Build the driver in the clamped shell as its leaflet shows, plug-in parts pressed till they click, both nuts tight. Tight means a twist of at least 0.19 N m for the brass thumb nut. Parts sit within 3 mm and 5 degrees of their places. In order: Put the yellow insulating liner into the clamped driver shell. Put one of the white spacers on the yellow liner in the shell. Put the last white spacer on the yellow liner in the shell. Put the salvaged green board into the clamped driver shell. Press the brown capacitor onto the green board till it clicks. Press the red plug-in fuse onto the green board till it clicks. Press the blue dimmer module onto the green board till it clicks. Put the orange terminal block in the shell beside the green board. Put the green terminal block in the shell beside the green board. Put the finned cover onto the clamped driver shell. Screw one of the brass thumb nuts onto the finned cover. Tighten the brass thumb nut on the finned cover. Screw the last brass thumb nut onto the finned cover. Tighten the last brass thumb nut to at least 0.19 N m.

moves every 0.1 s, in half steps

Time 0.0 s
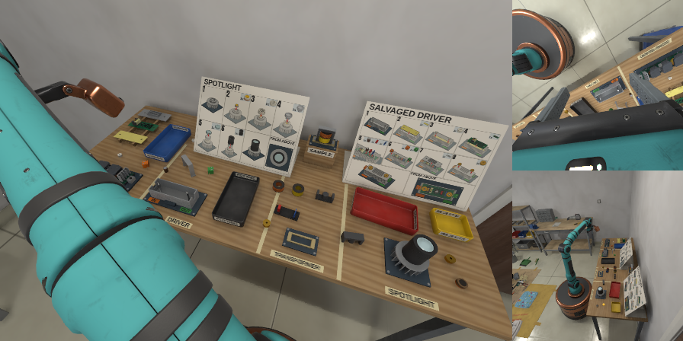C547 R403589326500600500420500560110

R501498497
B499503500
B497512500
B493524500
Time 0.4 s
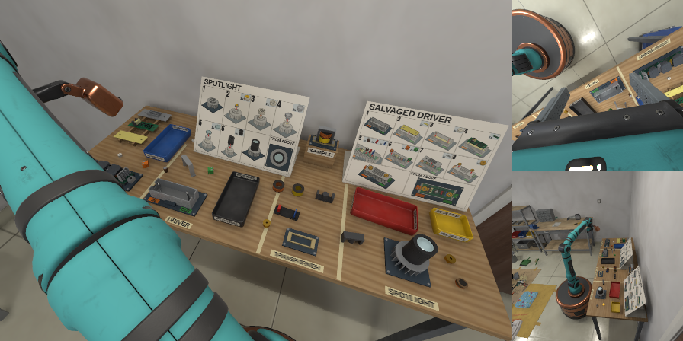C547 R401589327500600500420500560110

B490536500
B487547500
B485555499
B483562499
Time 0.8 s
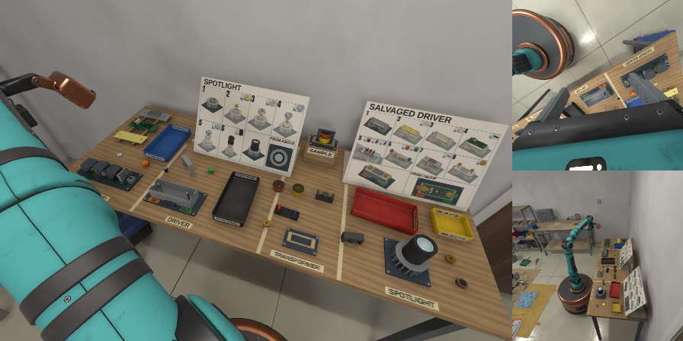C547 R382589334500600500420500560110

B481566499
R501496496 B481569500
B481568500
B482564500
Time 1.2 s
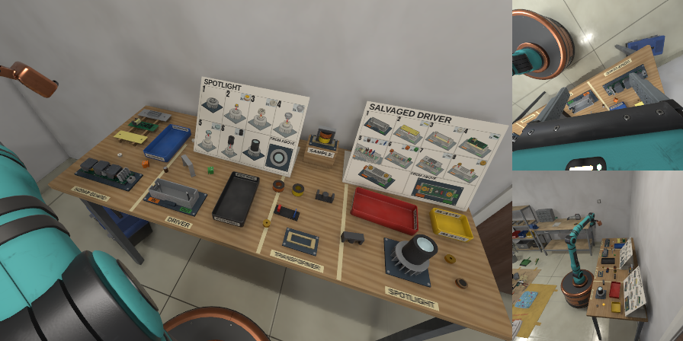C547 R356589344500600500420500560110

B484558500
B486551500
B489541500
B492530499
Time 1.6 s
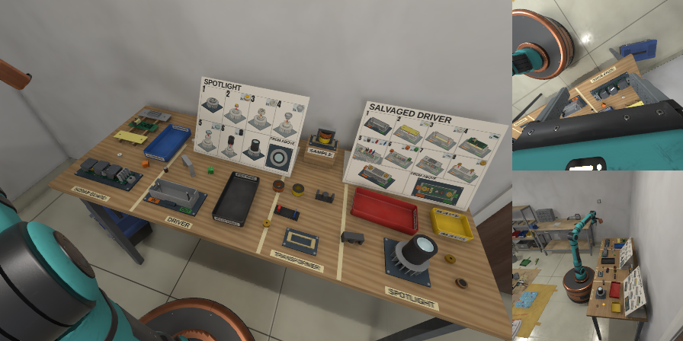C547 R338589352500600500420500560110

B495517500
hold
hold
hold
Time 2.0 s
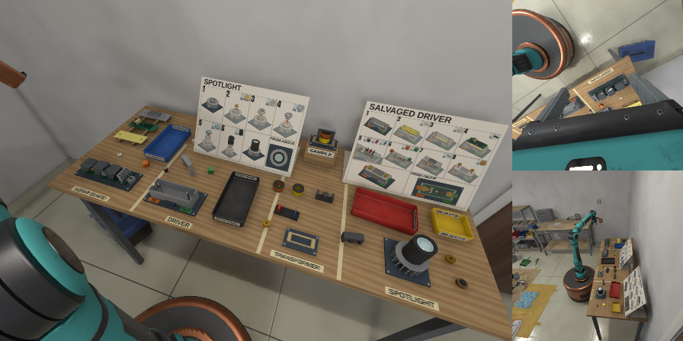C547 R336589352500600500420500560110

hold
hold
hold
hold
R509512520500488500500
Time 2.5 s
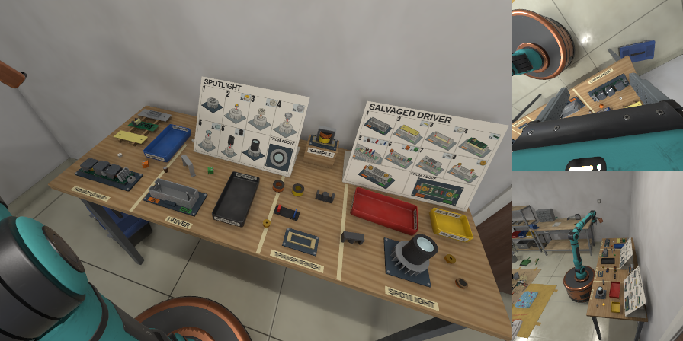C547 R335589353500600500420500560110

R516528547500472500460
R528552585500452500460
R535566611500440500460
R542576627502430499471
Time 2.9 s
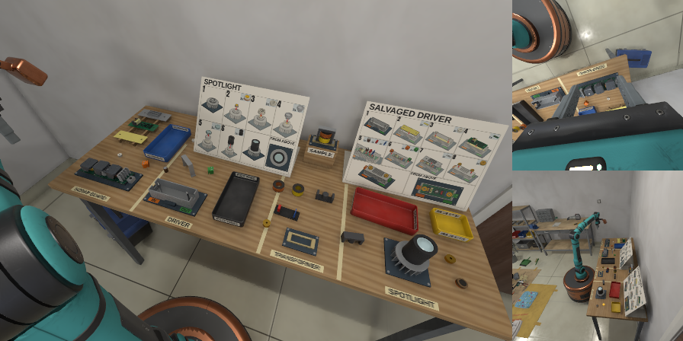C547 R340598368500600499406500535059

R544578633502426499500
R545580635502424499500
R545580637503424501500
R545580637503426501500
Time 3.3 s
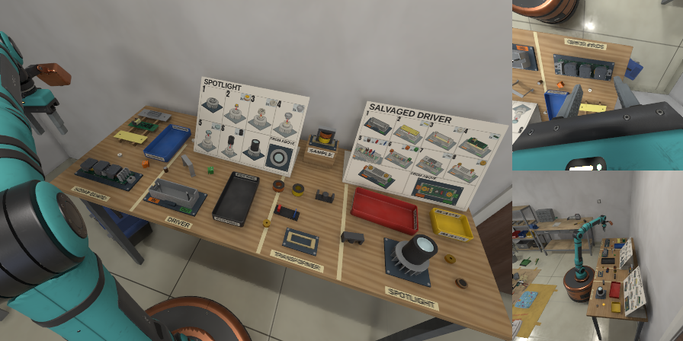C547 R347613392500600499401500489058

R545580637503426501500
R545580637502426499500
R545580637502424499500
R545582637502426499500
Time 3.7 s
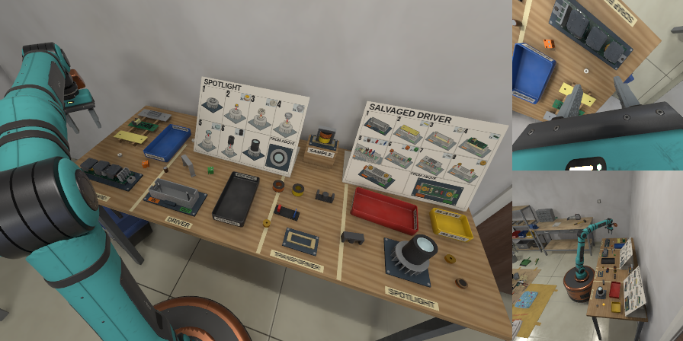C547 R355627416500600499416500446058

R545582635503426501500
R540586628503428501500
R538588616502430499500
R531586595502438499500
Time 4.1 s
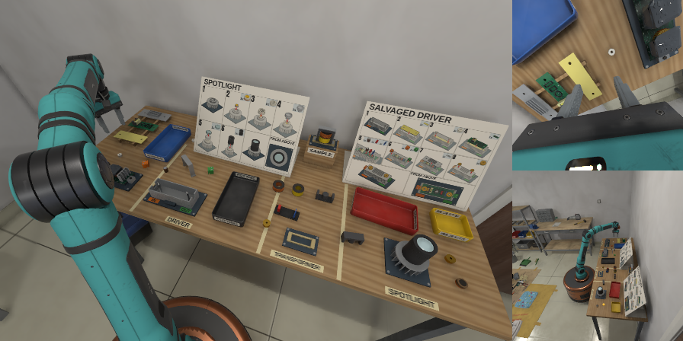C547 R362643439500600500447500415058

R525578574502446499500
R516562549500460500500
R511544532500472500500
R508524516500484500500
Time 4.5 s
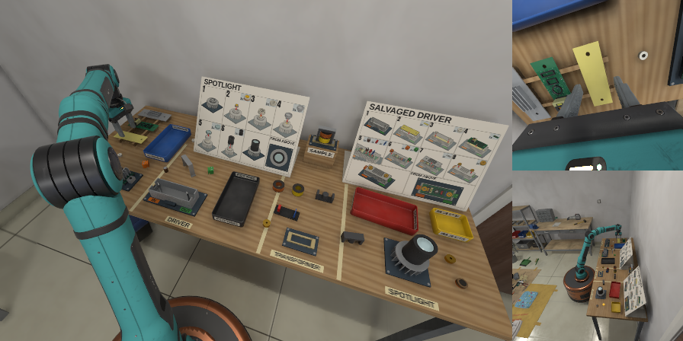C547 R365654448500600500469500405058

R504508505
hold
hold
R499498498
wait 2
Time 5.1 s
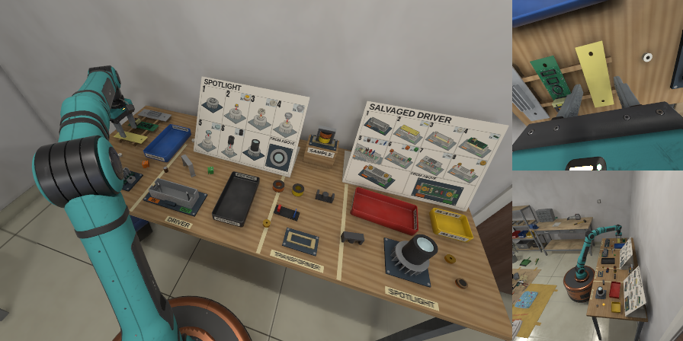C547 R365655449500600500470500405058

R501494496
hold
hold
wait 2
R496506499
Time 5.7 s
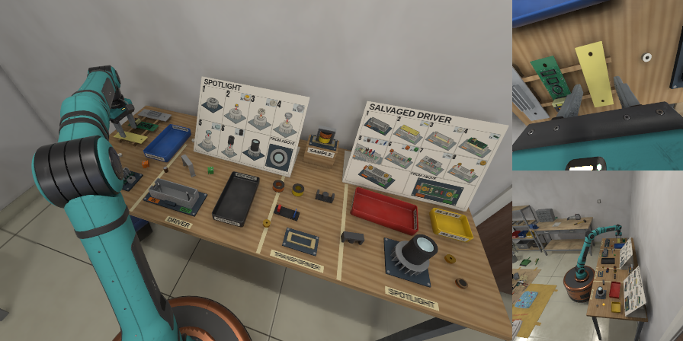C547 R365654448500600500470500405058

R492516501
R492528501
R496532499
R499528498
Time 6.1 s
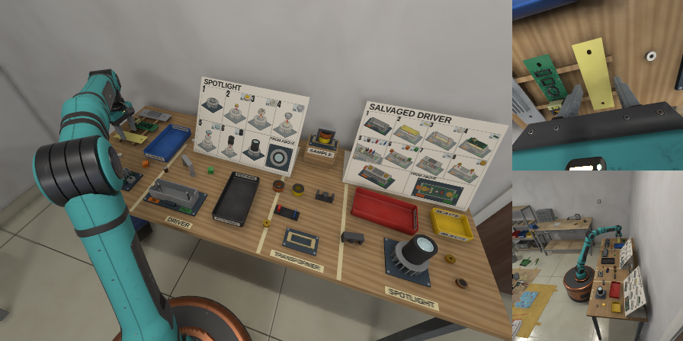C547 R364659449500600500470500405058

R501520496
hold
R499502498
hold
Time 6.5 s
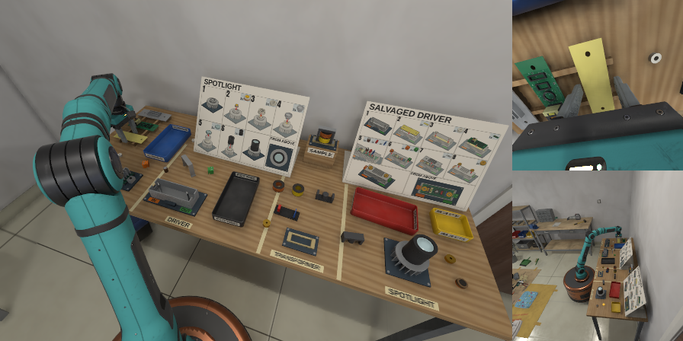C547 R364662448500600500470500405058

hold
R501496497
hold
R503494497
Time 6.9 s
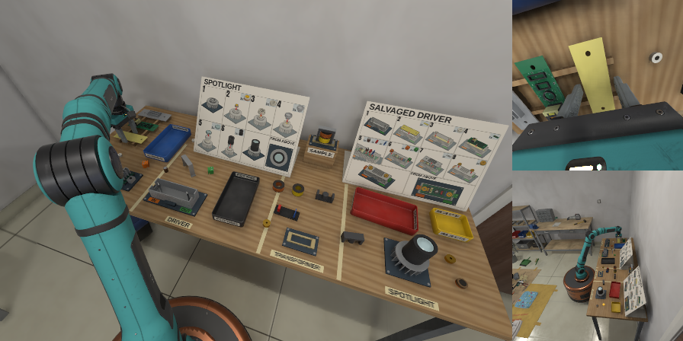C547 R364662449500600500470500405058

hold
hold
hold
R501496496500500500460
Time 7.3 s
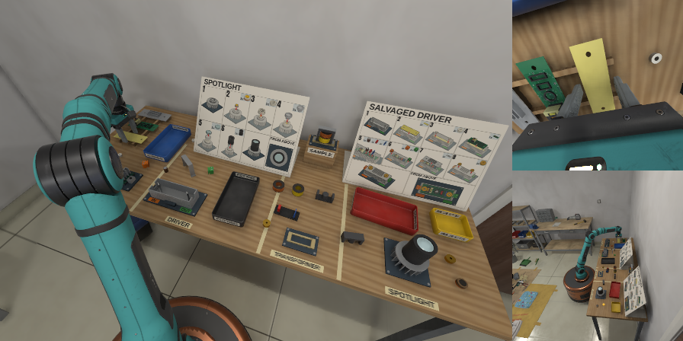C547 R364662449500600500470500405057

R501496496500500500460
R501496496500500500460
R499496498501500502490
R499496498501500502490
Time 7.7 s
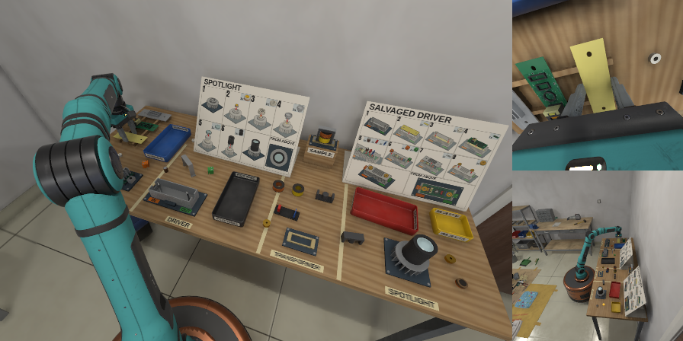C547 R364662448500600500470500405047

R499496498500500500490
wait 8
R499498498
hold
hold
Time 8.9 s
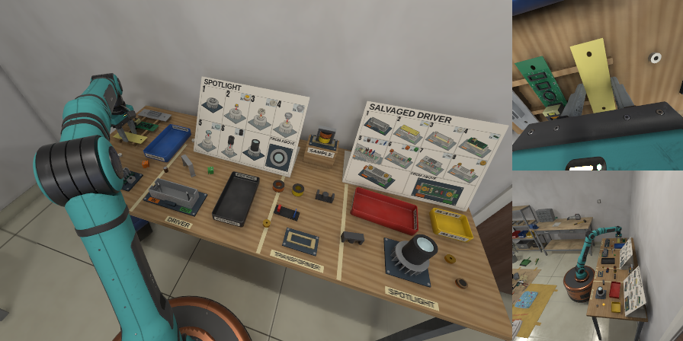C547 R364662449500600499470500405047

R504468494
R512438485
R530408463
R549400439
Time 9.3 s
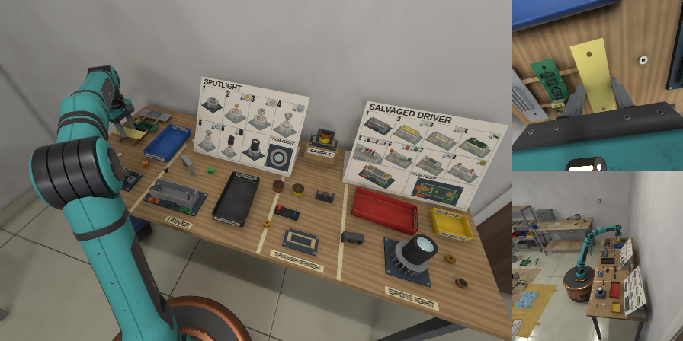C547 R367652445500600500470500405047

R572408413
R588424397
R600448383500502500500
R605464377
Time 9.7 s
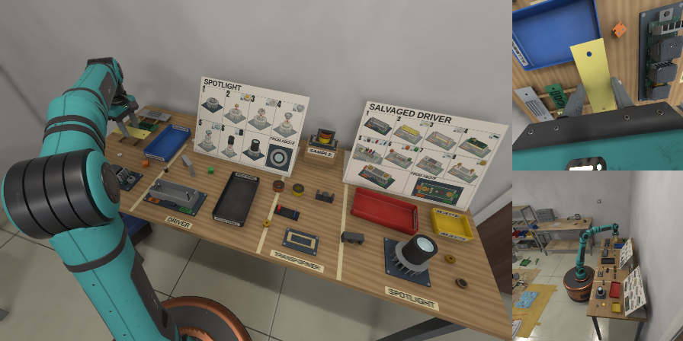C547 R382640428499600500470500405047

R607474372
R607480372
R609486371
R608490369
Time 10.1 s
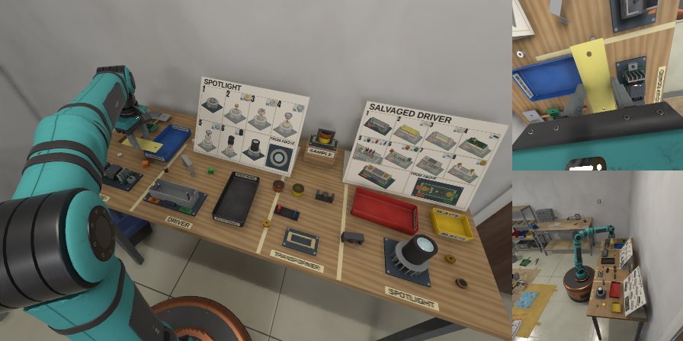C547 R401637406499600500470500405047

R610494369
R608498369499502498500
R606508374
R600518381
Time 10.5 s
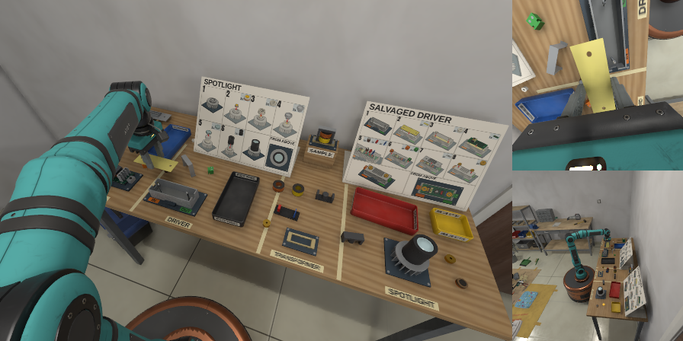C547 R420637383499600500469500405047

R586534398
R568546419
R544554448
R526550470
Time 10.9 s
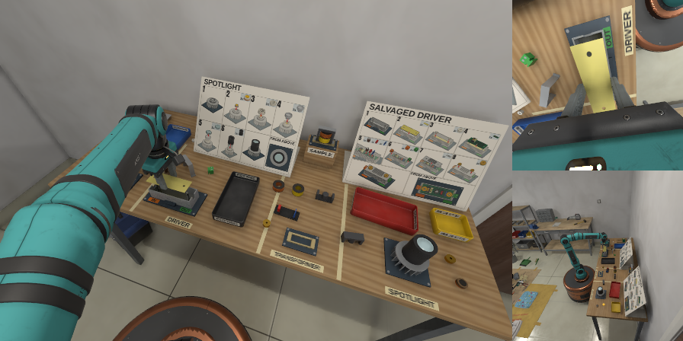C547 R431646370500600500469500405047

R511534488
hold
hold
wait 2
R498498501
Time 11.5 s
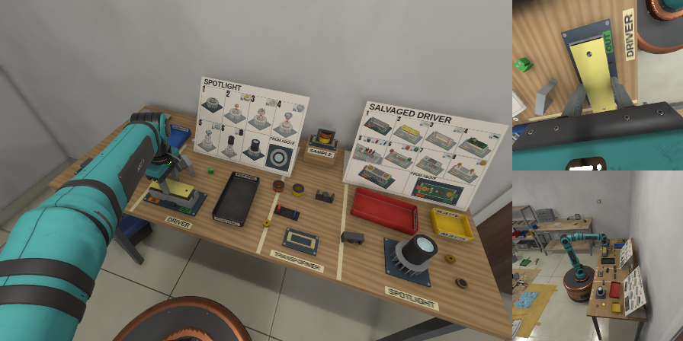C547 R432649370500600500469500405047

R496498501
R496500501
R498502501
R499506498
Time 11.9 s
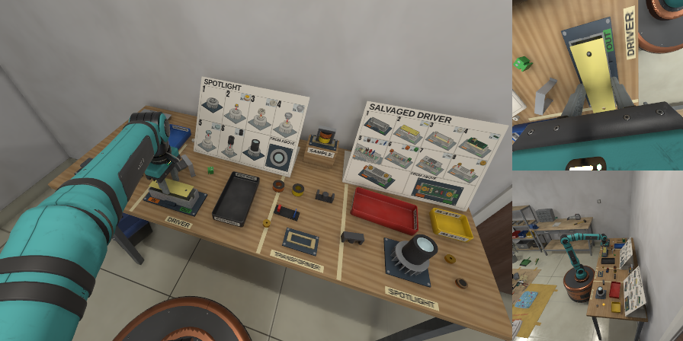C547 R432649370500600500469500405047

R501510497
R501512497
R499512498
R499510498
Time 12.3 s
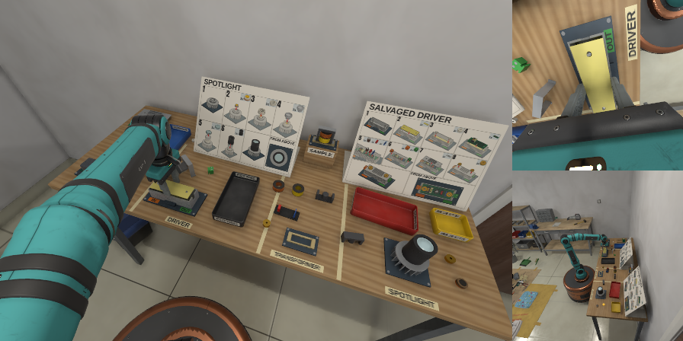C547 R432652370500600500469500405047

R499508498
hold
R499502498
hold
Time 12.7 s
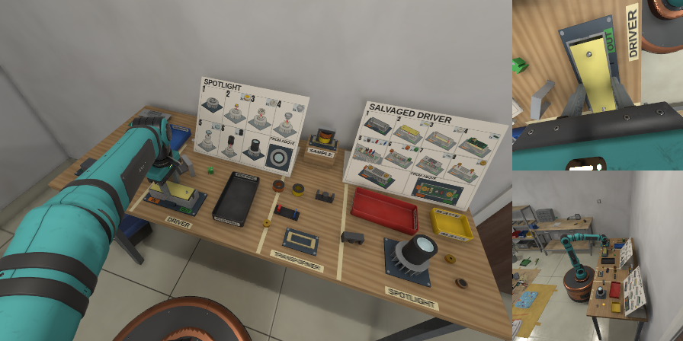C547 R432653370500600500469500405047

hold
hold
R501498497500500500510
R501498497500500500508
hold
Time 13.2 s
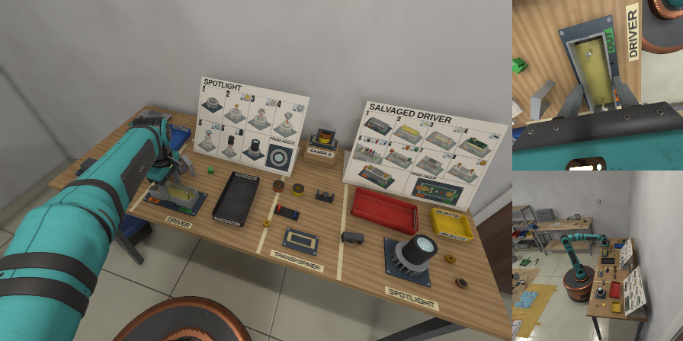C547 R432653370500600500469500405056

hold
hold
hold
hold
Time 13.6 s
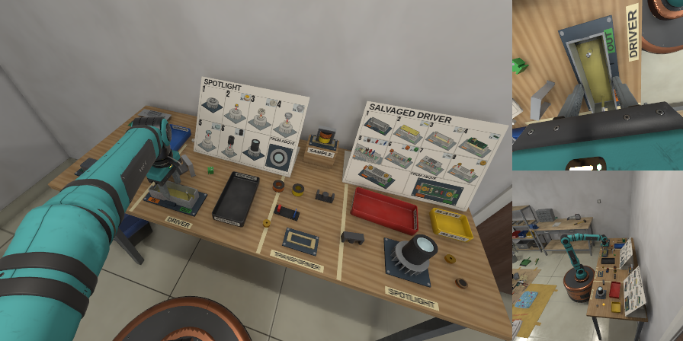C547 R432653370500600500469500405055

R499482498
R500464500
R498444513
R497436530500500500470
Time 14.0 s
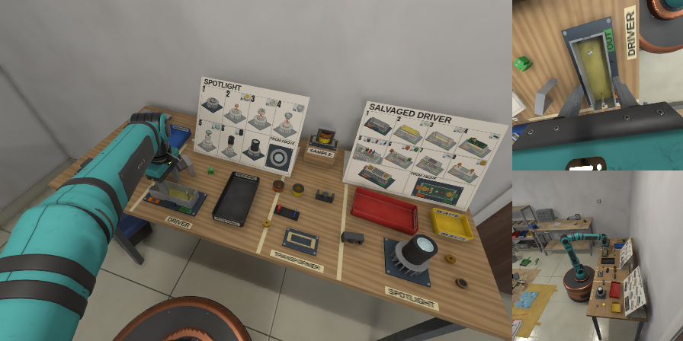C547 R432648371500600500469500405055

R495438567
R495448599499500498500
R493462631
R495474649499498496500
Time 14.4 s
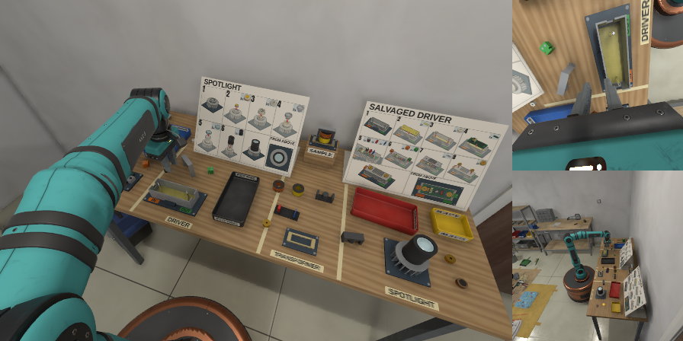C547 R431639386501600500469500405025

R496486659499498496500
R497496661498500494500
R498506661500500494500
R500514660500500494500
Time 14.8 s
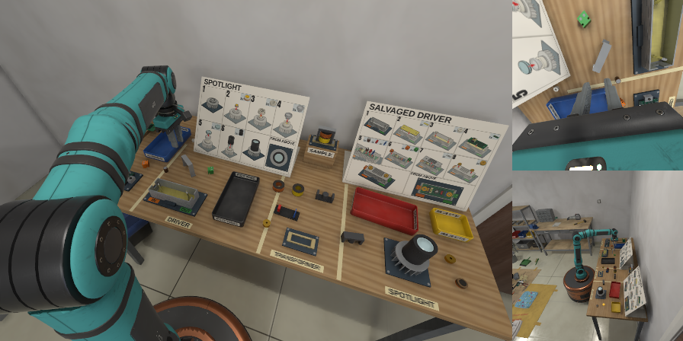C547 R430637414503600498469499405025

R503528651500500494500
R506542639500500494500
R507558616500500494500
R507566590500500494500
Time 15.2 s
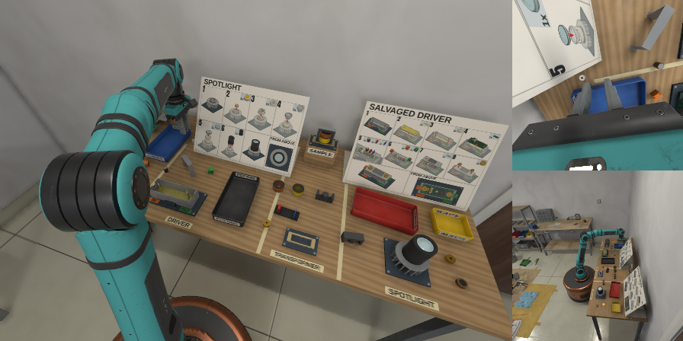C547 R431644440507600497469499405025

R506562561
R504550539501500496500
R504528518
R502512506
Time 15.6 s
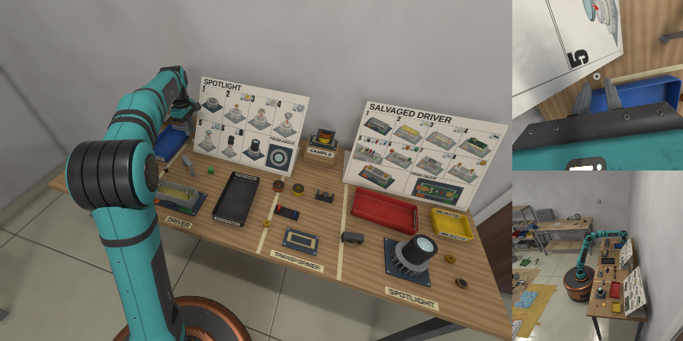C547 R431654449510599496469500405025

hold
hold
hold
hold
R501510497
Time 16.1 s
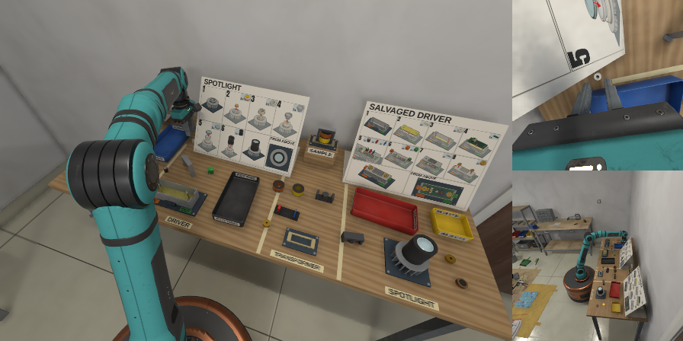C547 R432655449510599497469500405025

R503524495
R504538494
R505542496
R503536497
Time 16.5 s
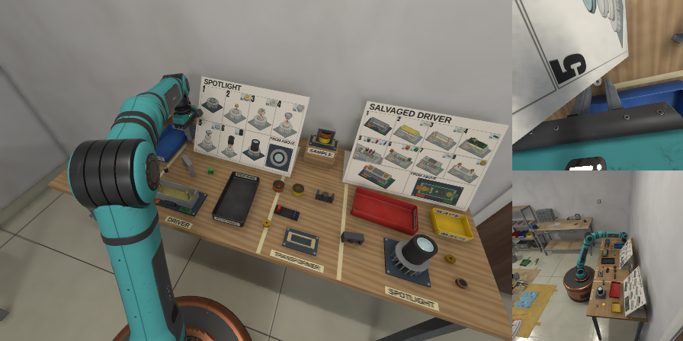C547 R432661449510599497469500405025

R503528497
hold
hold
hold
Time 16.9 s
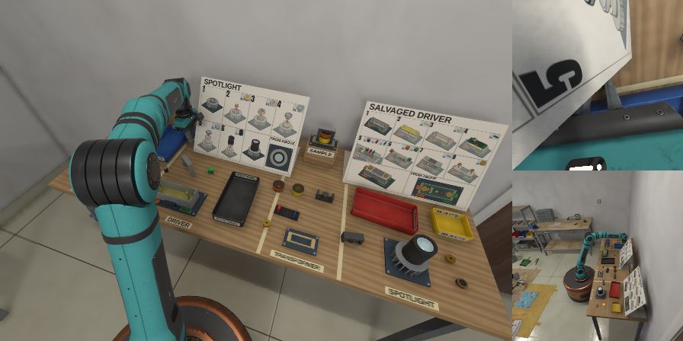C547 R432664448510599497469500405025

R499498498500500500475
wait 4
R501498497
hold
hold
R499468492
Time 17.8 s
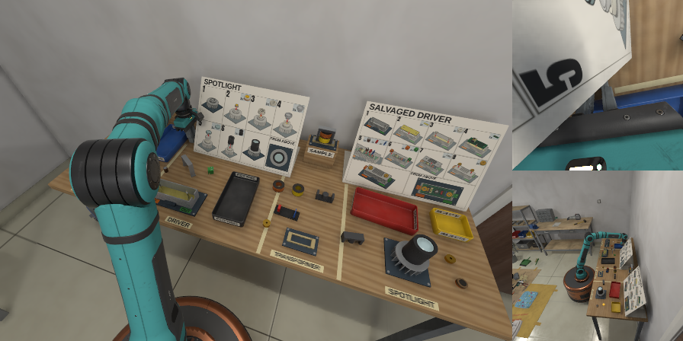C547 R432664449510599497469500405015

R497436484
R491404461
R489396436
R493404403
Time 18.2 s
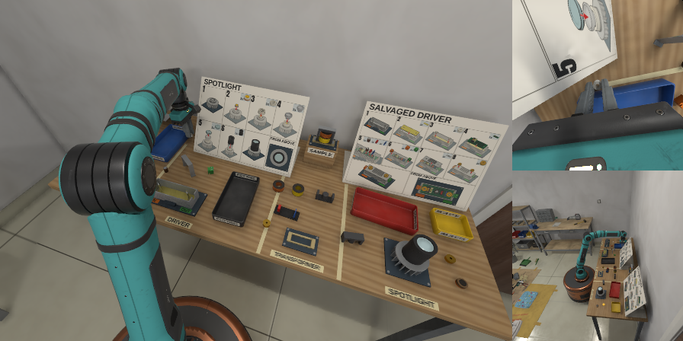C547 R431652443510599497469500405016

R500416378500498500500
R510434358
R517450347
R526468342
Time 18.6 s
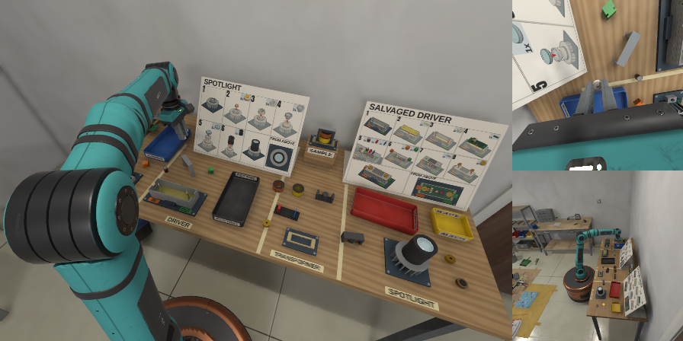C547 R432639421510599498470501405015

R531480340
R535490339
R535496339
R535504345498502501500
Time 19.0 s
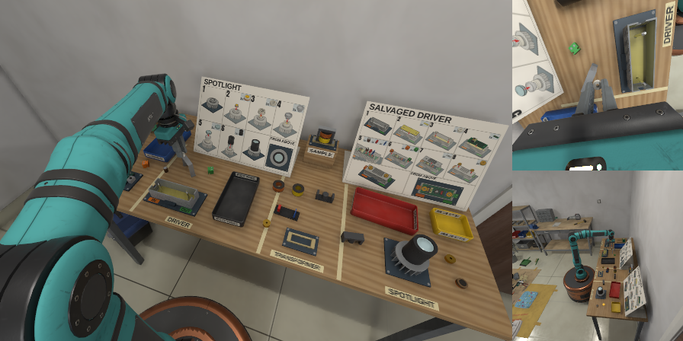C547 R438637393510599498470501405015

R534514354
R529528377
R522540402
R515546438
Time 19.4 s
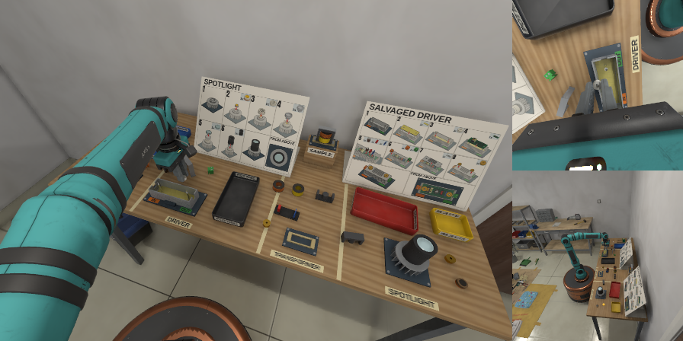C547 R443642370509600497469500405015

R510544465
R503530484
hold
hold
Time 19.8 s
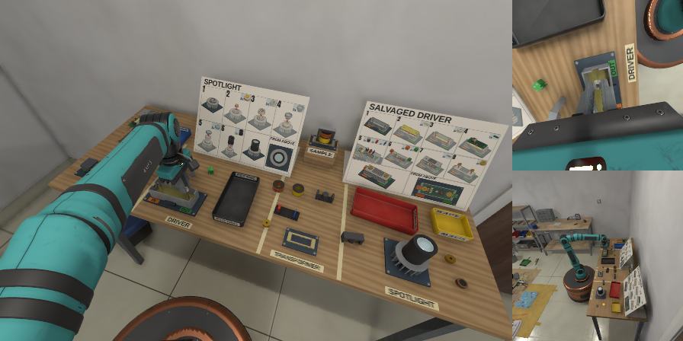C547 R444648366509599496469500405015

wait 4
R500500500
hold
hold
hold
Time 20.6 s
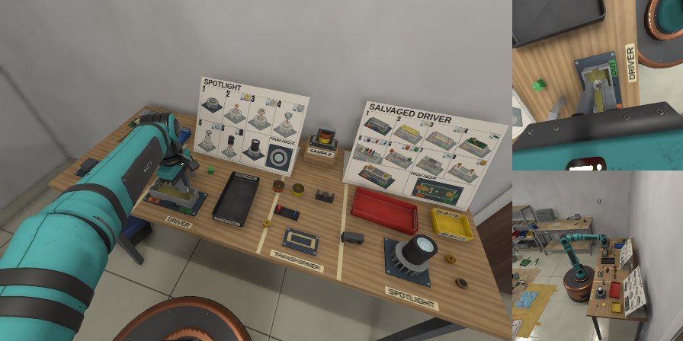C547 R444648366509599496469500405015

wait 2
R499500498
R499504496
R501506496
R501510497
R501510497
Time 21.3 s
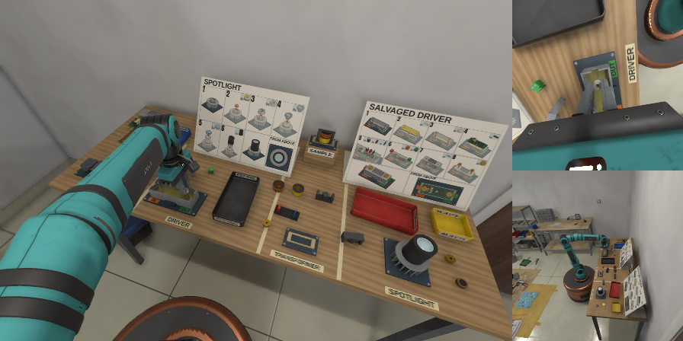C547 R444649366509599496469500405015

R499512498
R499512498
R499512498
R499512498
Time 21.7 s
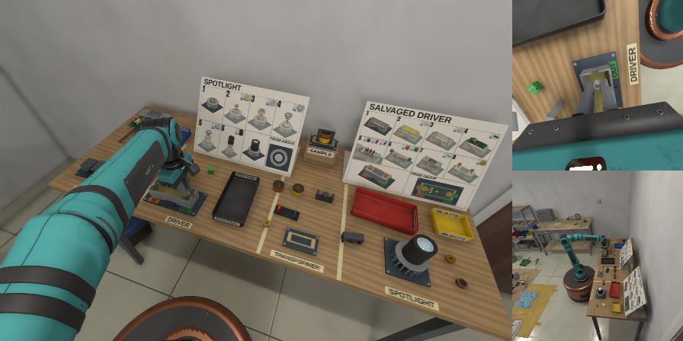C547 R444652366509599496469500405015

R499510498
R499512498
R499512498
R499512498
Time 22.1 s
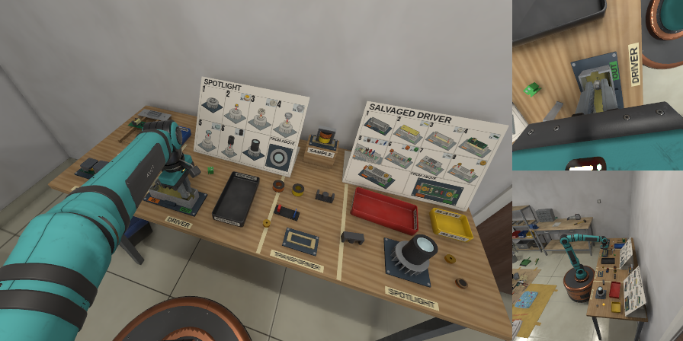C547 R444654366509599496469500405015

R499512498
R499512498
R499512498
R499510498
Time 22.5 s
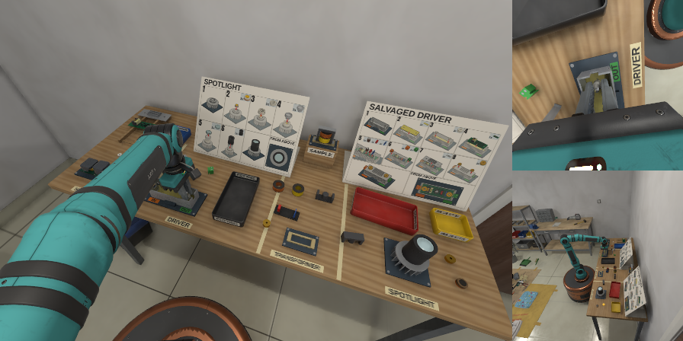C547 R444657366509599496469499405015

R501512497
R501512497
R501512497
R499512498
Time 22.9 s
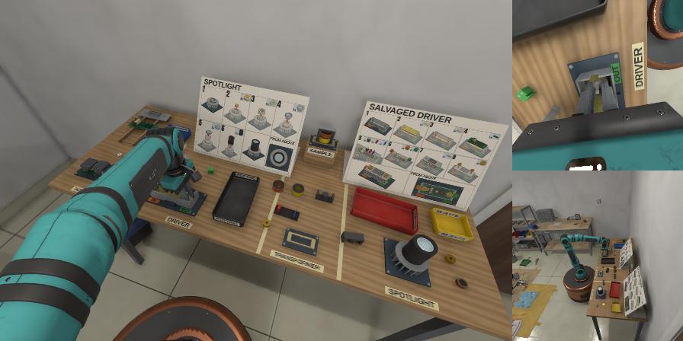C547 R445659366509599497469500405015

R499510498
R499508498
hold
hold
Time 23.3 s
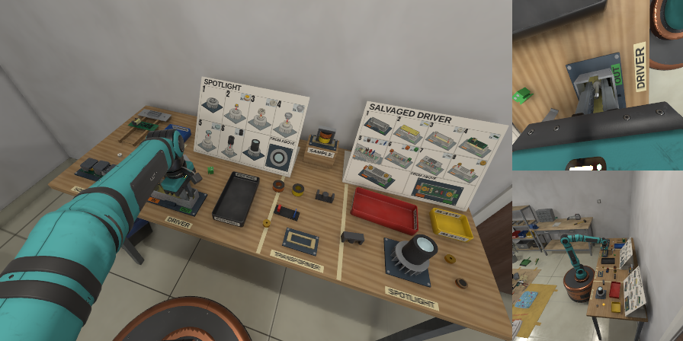C547 R444661366509599496469500405015

hold
R499498498502500499510
R499498498502500499505
hold
hold
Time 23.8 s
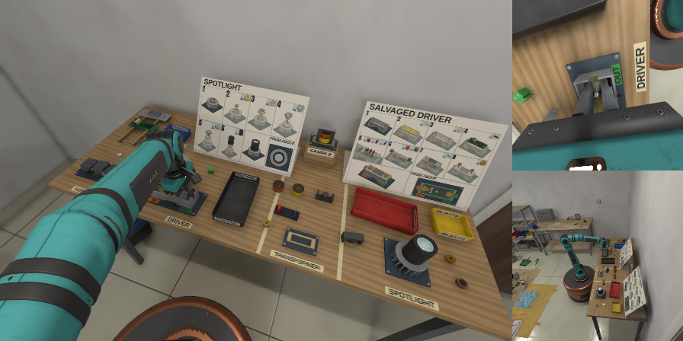C547 R444661366510599497469500405015

hold
hold
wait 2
R499474498
R499448498
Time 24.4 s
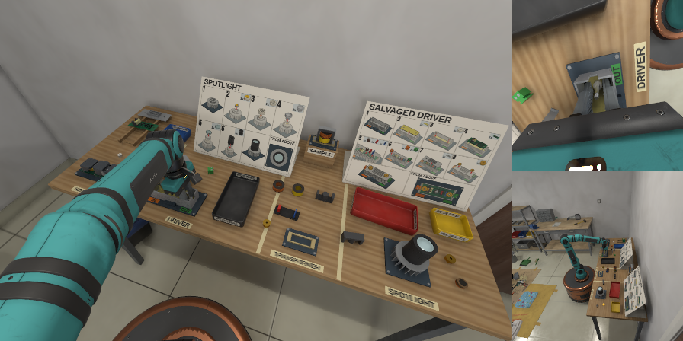C547 R444661366510599497469500405020

R499420498
R497410499
R485412507
R468420519500502500505
